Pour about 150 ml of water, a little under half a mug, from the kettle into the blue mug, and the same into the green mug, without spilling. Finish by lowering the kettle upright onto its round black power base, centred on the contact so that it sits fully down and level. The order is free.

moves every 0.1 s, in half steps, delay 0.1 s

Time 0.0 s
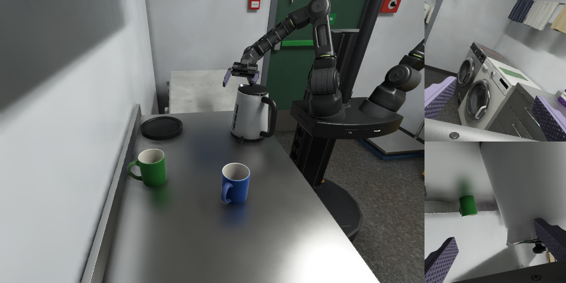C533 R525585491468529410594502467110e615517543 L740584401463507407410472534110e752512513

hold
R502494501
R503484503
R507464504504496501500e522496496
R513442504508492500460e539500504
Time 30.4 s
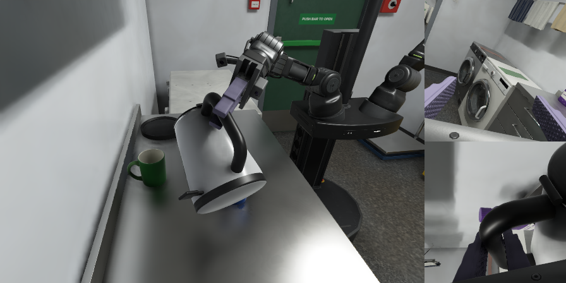C533 R496549342455527415482591538023e555555476 L739584401463507407410472534110e752512514

R422524536496498499500
R426526535496498499500
R433522531496498499500
R445512527496500501500
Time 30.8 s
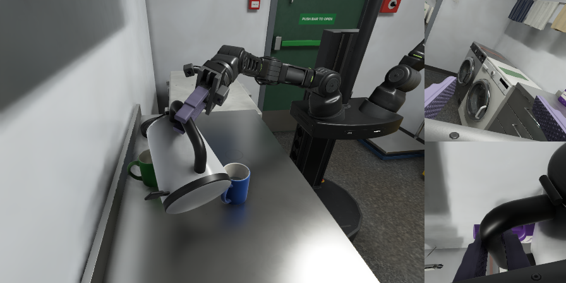C533 R479557349458525413482592535023e552563477 L739584401463507407410472534110e752512514

R467502519496500499500
R483496514
R496492507498500499500
hold
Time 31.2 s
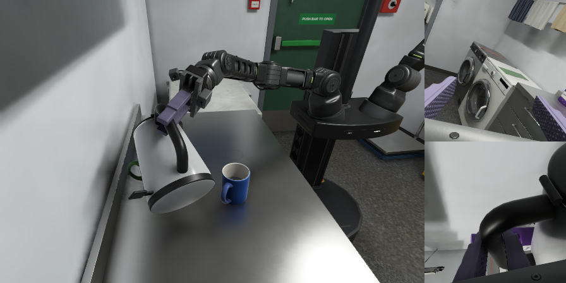C533 R471559353458524413483592534023e552567474 L739584401463507407410472534110e752512514

hold
hold
hold
hold
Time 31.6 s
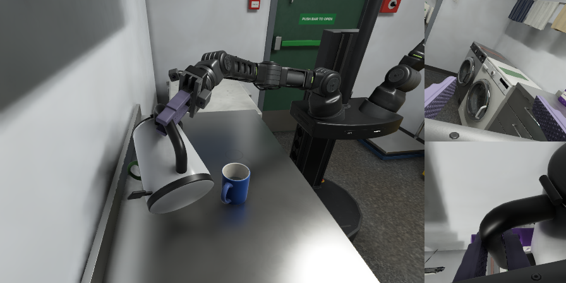C533 R471559352458524413482592534023e552567474 L739584401463507407410472534110e752512514

R505488504
hold
hold
hold
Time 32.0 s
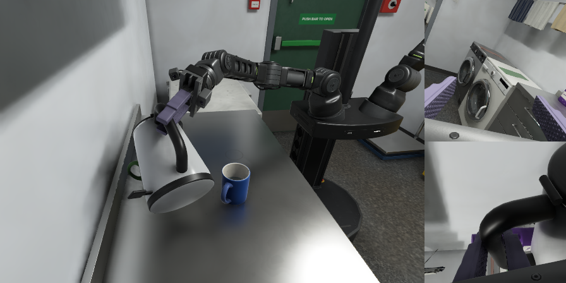C533 R471559352458524413483592534023e552567474 L739584401463507407410472534110e752512514

hold
hold
hold
hold
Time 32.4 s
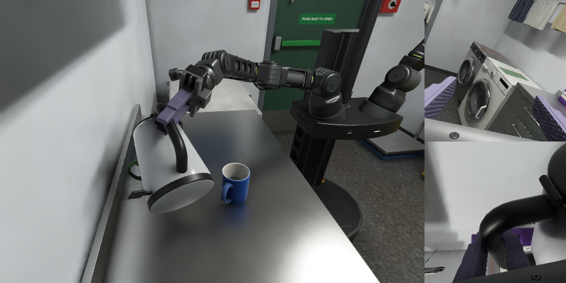C533 R471559352458524413482592534023e552567474 L739584401463507407410472534110e752512514

hold
hold
hold
hold
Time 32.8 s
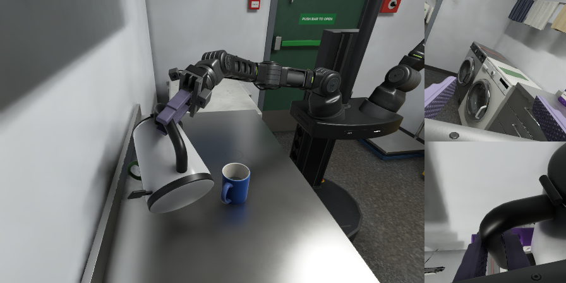C533 R471559352458524413482592534023e552567474 L739584401463507407410472534110e752512514

hold
hold
hold
hold
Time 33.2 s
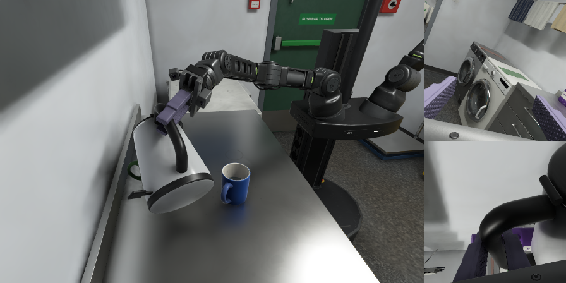C533 R471559352458524413482592534023e552567474 L739584401463507407410472534110e752512514

hold
hold
hold
hold
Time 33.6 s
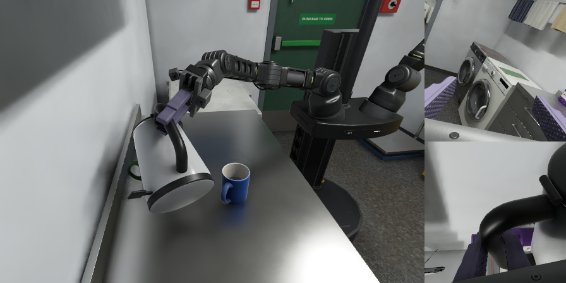C533 R471559352458524413482592534023e552567474 L739584401463507407410472534110e752512514

hold
hold
hold
hold
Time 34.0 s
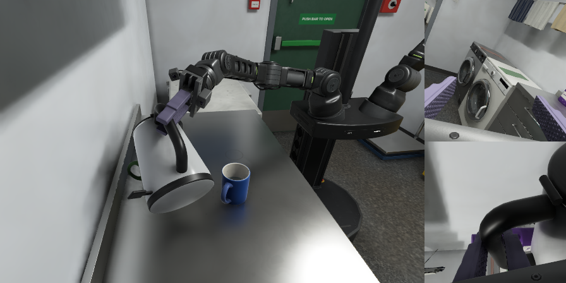C533 R471559352458524413482592534023e552567474 L739584401463507407410472534110e752512514

hold
hold
hold
hold
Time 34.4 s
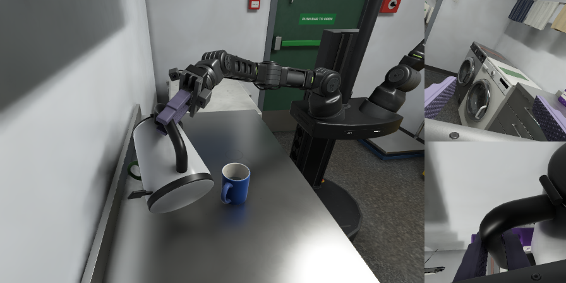C533 R471559352458524413482592534023e552567474 L739584401463507407410472534110e752512514

hold
hold
hold
hold
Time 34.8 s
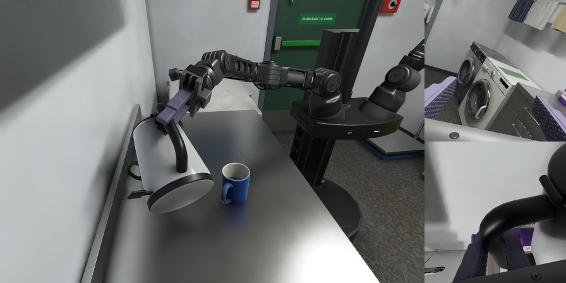C533 R471559352458524413482592534023e552567474 L739584401463507407410472534110e752512514

hold
R496492511494500498500
R486494519491500495500
R479498527487500494500
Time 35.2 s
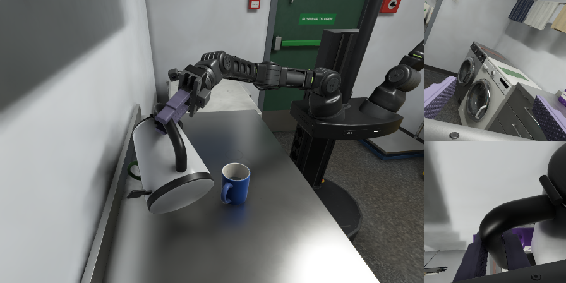C533 R470559353458523412484593532023e552567475 L740584401463507407410472534110e752512514

R478496529483500493500
R479494533482500490500
R481486534480500490500
R486480531482500490500e493524515
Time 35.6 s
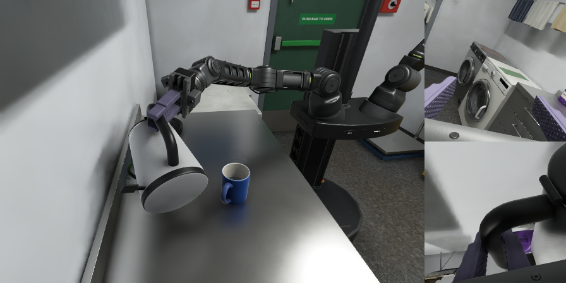C533 R464560359460515410490597521023e550572478 L739584401463507407410472534110e752512514

R489478528482500490500
R493476523483500493500
R494482519487502496500
R498484514490502497500
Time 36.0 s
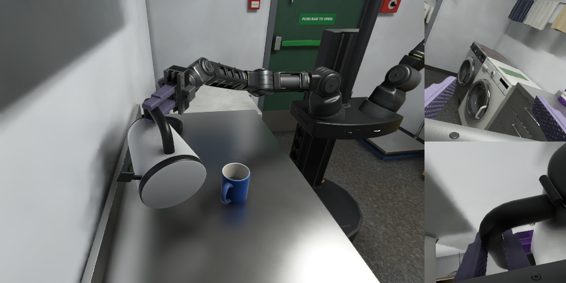C533 R461557364460508408495599510023e548576482 L739584401463507407410472534110e752511513

hold
R505488504495498496500
hold
R503488505494500498500
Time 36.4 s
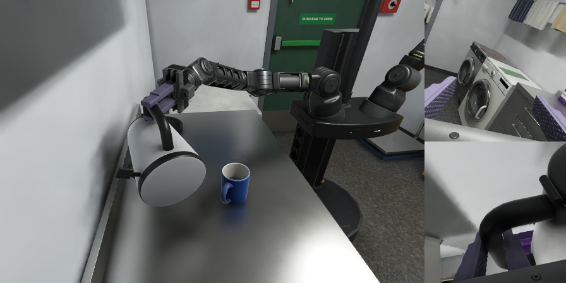C533 R461556365461506408497600508023e548577483 L739584401463507407410472534110e752512513

hold
R503490505494500498500
R503490505
R503490505494500498500
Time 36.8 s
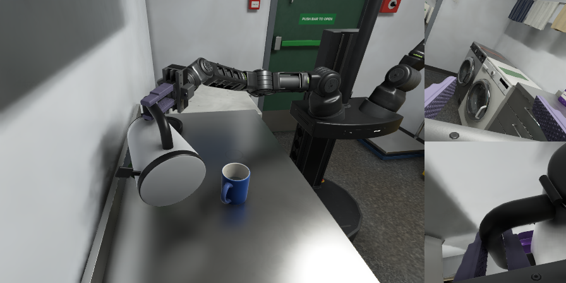C533 R461556366461505408497600507023e548577483 L739584401463507407410472534110e752512513

R503490505494500498500
R503488505
R502488507494500498500
hold
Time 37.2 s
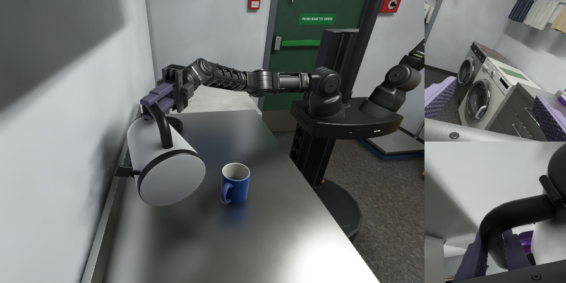C533 R460556366461505408498600506023e548578483 L739584401463507407410472534110e752512513

hold
R505490506
R503490505494500498500
R503488505
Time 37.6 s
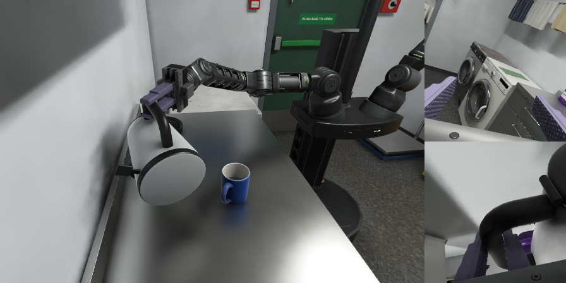C533 R460556367461504408498600505023e547578483 L739584401463507407410472534110e752512513

R503490505494500498500
hold
R502490507
R503490505495500496500
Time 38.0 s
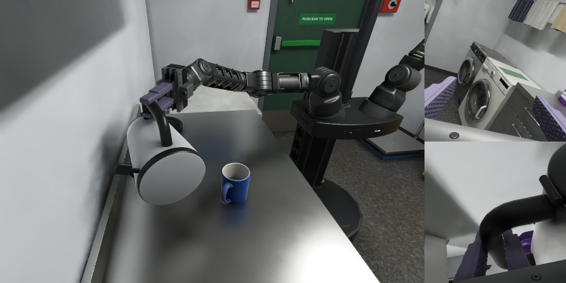C533 R460555367461503408498600504023e547578484 L739584401463507407410472534110e752512513

R503488505
R503490505494500498500
R502490507
hold
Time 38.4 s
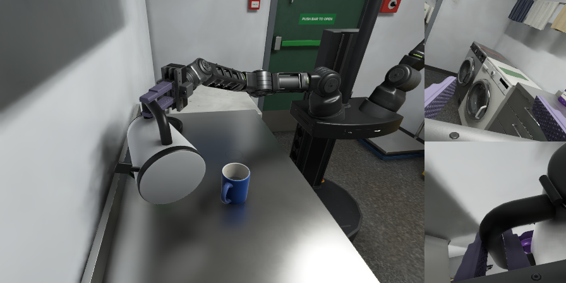C533 R460555367461503408499600503023e547578484 L739584401463507407410472534110e752512513

R503488505494500498500
hold
R503490505
R503492505494500498500
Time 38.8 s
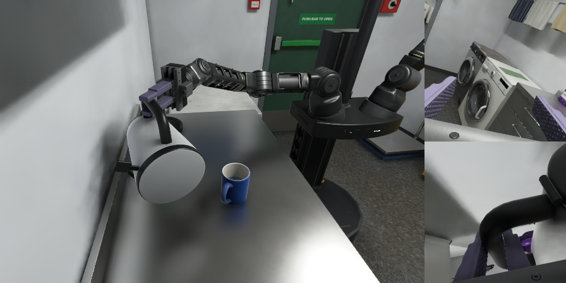C533 R460555368461502408499600503023e547579484 L739584401463507407410472534110e752512513

R503492503496500499500
R511498493504500501500
R519504479511500506500
R526508464517500512500
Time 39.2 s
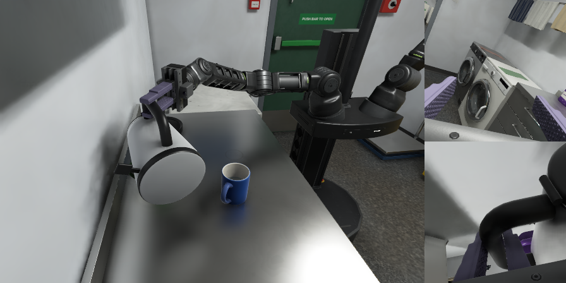C533 R461556366461505408498600507023e547578484 L739584401463507407410472534110e752512513

R528512457523500514500
R529510455525500514500
R528504458523500514500
R525496466518500510500
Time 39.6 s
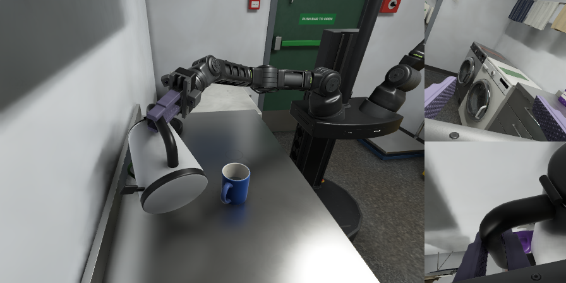C533 R466560356459519411487595527023e550571476 L739584401463507407410472533110e752512513

R520490477512500508500
R511488491506500506500
R506490500
hold
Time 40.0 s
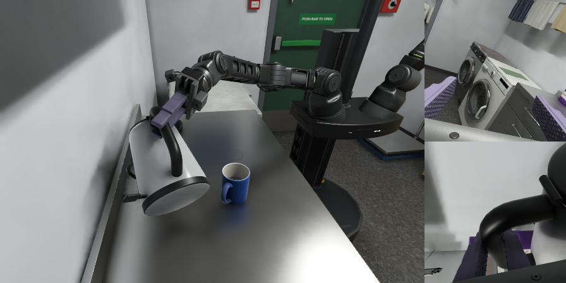C533 R469560351458525413482592536023e555566468 L739584401463507407410472534110e752511513

hold
R503492505
hold
hold
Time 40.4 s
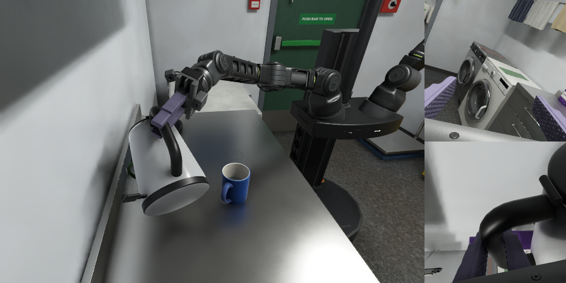C533 R469560351458525413482592535023e555566468 L739584401463507407410472534110e752511513

hold
hold
hold
hold
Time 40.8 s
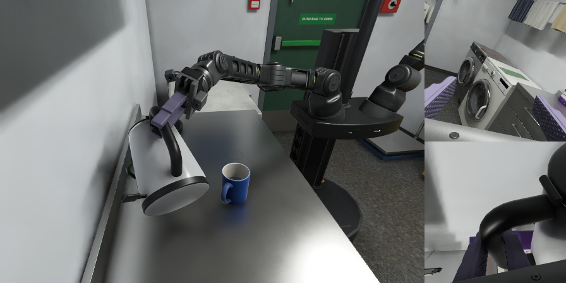C533 R469560351458525413482592535023e555566468 L739584401463507407410472534110e752511513

R505490506
R510482509502500501500
R514470515505498504500
R525452527510498507500e493478521
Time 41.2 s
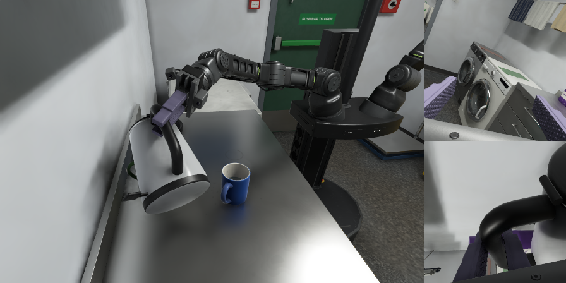C533 R469558352458527413481591537023e555566469 L739584401463507407410472534110e752512513

R531440541517498512500
R533436556522498515500
R530442566526496519500
R524460570528496519500
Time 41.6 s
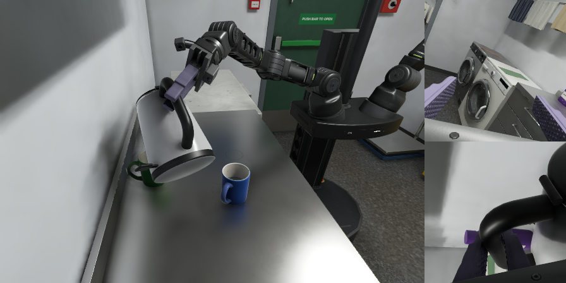C533 R475547361456537418473582551023e554558476 L740584401463507407410472534110e752512514

R517474572529496520500
R507490578531496520500e498474546
R501500582531496520500
R496512587529496520500
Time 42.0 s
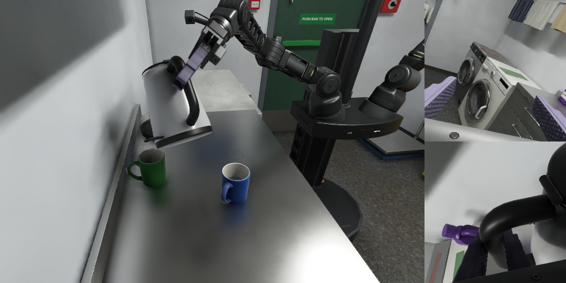C533 R478544377453549427462564567023e554549487 L739584401463507407410472534110e752512514

R492522592531496520500
R484530598533494521500e499492563
R481538601533494521500e499500565
R476546604531496520500e501502570
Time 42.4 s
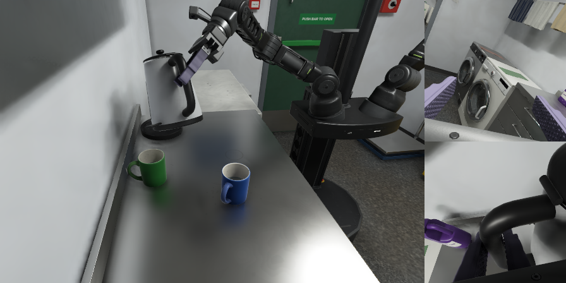C533 R476550396448557437452542577023e554546502 L740584401463507407410472534110e752512514

R474550601529496520500e504504568
R471552600528496517500e505506563
R470552595524498516500e505512558
R471554593522498515500e494538553
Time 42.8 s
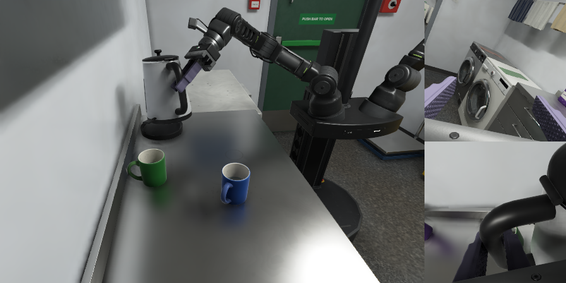C533 R470563417442561446446521581023e554548518 L739584401463507407410472534110e752512513

R472554590521496513500e483576547
R470556587517496512500e480600542
R470556581512496510500e487602536
R476556568e492592525
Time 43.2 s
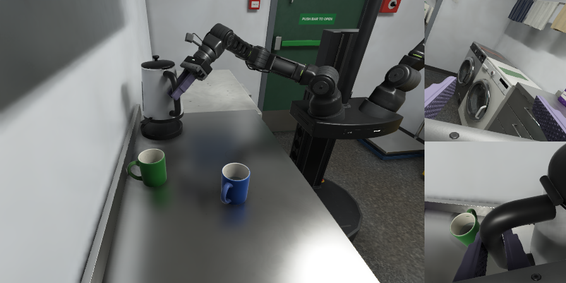C533 R463577436438562451443507582023e552564530 L739584401463507407410472534110e752512513

R483552553505498504500e497574516
R492538533e500546508
R499522516e501524504
R503504505e497508495
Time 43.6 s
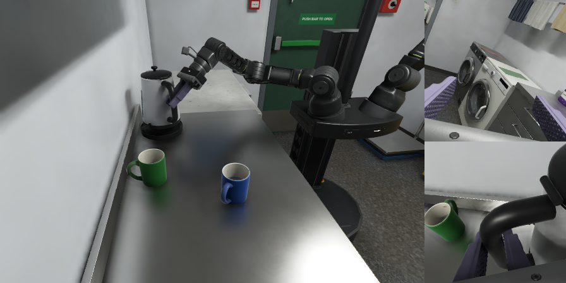C533 R459588446439562451442507581023e552582535 L739584401463507407410472534110e752512513

Re499498497
hold
R503492503508500507500
R503492503510500507500
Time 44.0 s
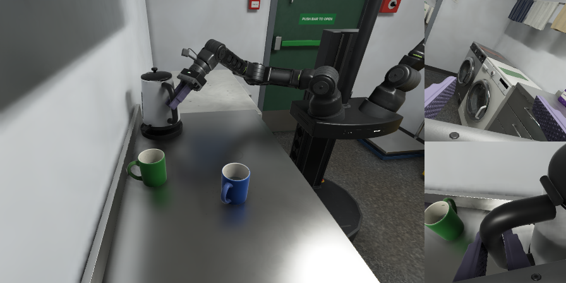C533 R459589446439562451442507581023e552584535 L739584401463507407410472534110e752512513

hold
R503494503508500507500
R503496505506500506500
R503500505
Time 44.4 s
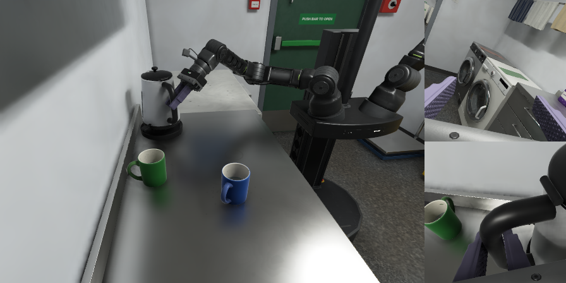C533 R459589446438562452442504581023e552583535 L739584401463507407410472534110e752512513

R501504504505500504500
R501508504
R503508505505500504500
R503506505e502514501
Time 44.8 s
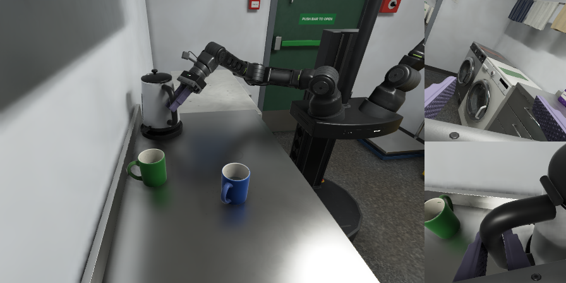C533 R458592447439563452442505581023e552584536 L739584401463507407410472534110e752512513

R503504503e501514498
R504504501e500504500
R504502501e500502500
R503500503
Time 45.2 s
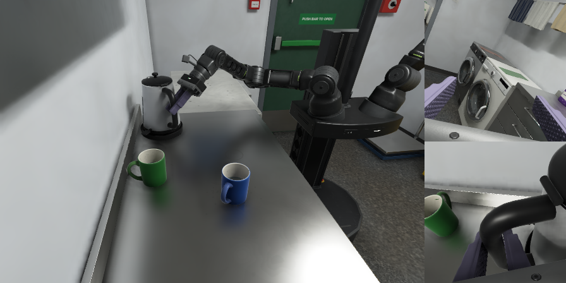C533 R458595447439563452442505581023e552588536 L739584401463507407410472533110e752512513

R503498503
hold
R501494503
hold
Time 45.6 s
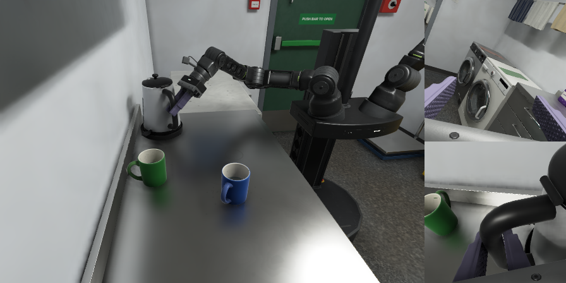C533 R458596447439563452442505581023e552589536 L739584401463507407410472534110e752512514

hold
hold
hold
hold
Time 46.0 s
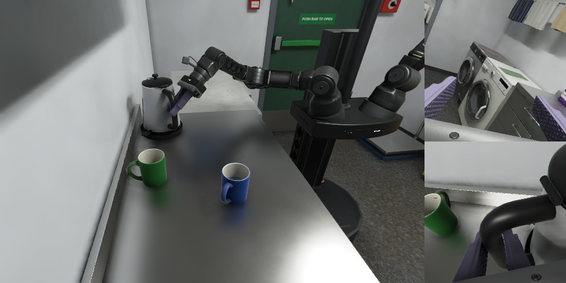C533 R458596447439563452442505581023e552589536 L739584401463507407410472534110e752512513

R501494503
hold
hold
hold
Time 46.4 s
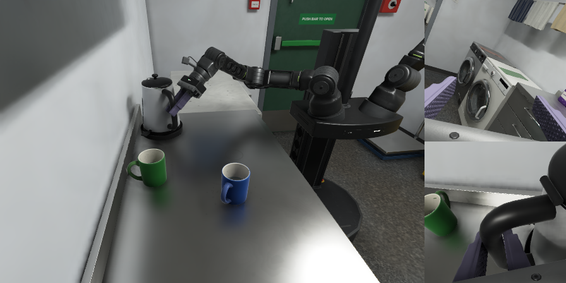C533 R458596447438562452442505581023e552589536 L739584401463507407410472534110e752512513

R504496501
R504500501
hold
R501502503
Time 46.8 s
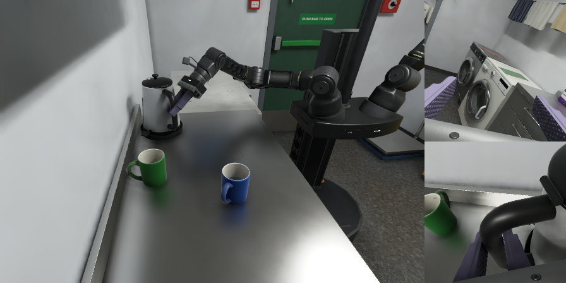C533 R458596446438562452442504581023e552589536 L740584401463507407410472534110e752512513

hold
hold
R502494501505500504500
hold
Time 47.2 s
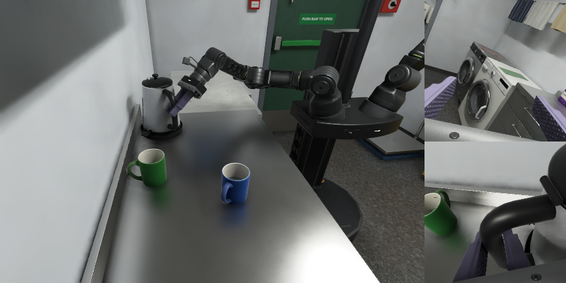C533 R458596446438562452441504581023e552589536 L740584401463507407410472534110e752512513

hold
hold
R504492501
R504492501507500504500
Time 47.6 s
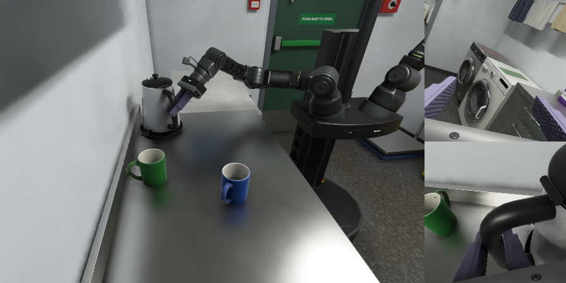C533 R458596446438562452442504581023e552589536 L739584401463507407410472534110e752512514

hold
hold
hold
R504492501
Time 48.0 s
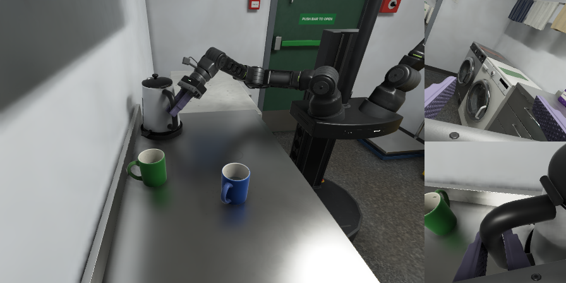C533 R458596446438563453442503581023e552588536 L739584401463507407410472534110e752512514

hold
hold
hold
R502496501500500500525
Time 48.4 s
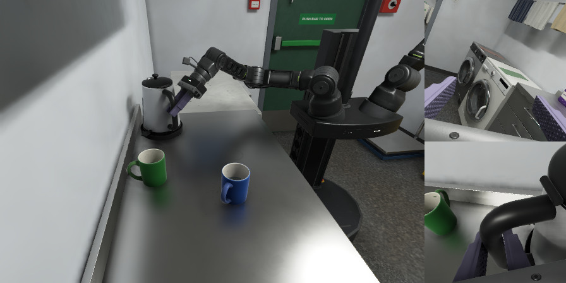C533 R458596446438563453442503581023e552588536 L739584401463507407410472534110e752512514

hold
hold
hold
hold
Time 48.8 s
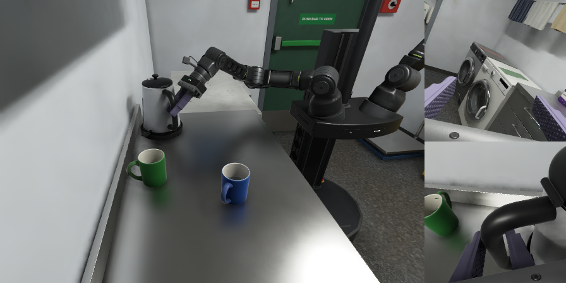C533 R458596446438562452442504581034e552588536 L740584401463507407410472534110e752512514

hold
hold
R505498506500500500500
R509496511498500499500e503510505
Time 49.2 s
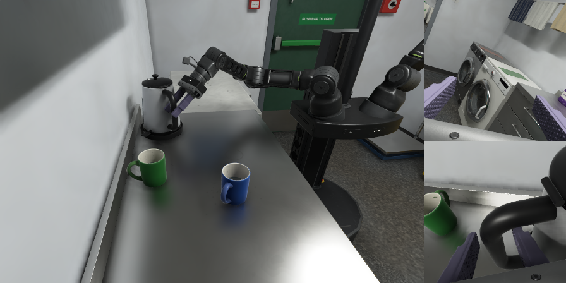C533 R458596446438563453442503581048e552588535 L739584401463507407410472534110e752512514

R519484519496500499500e506522508
R530468524e505522506
R543454522e506522506
R555448511497500503500e505522504
